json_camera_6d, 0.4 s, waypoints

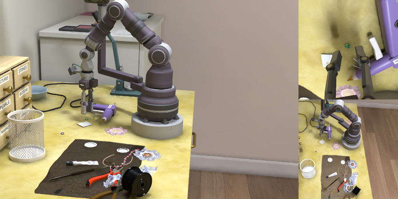R -214 30 1519, -4 96 29, 49 -23 84, 26. Camera 1337, 4 -96 -29
{"arm": {"position": [-0.214, 0.030, 1.519], "rotation": [-0.871, -0.178, 0.459, 0.490, -0.235, 0.839], "gripper": 0.026}}

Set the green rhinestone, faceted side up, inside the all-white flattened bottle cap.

{"arm": {"position": [-0.216, 0.053, 1.525], "rotation": [-0.863, -0.181, 0.471, 0.503, -0.232, 0.833], "gripper": 0.026}}
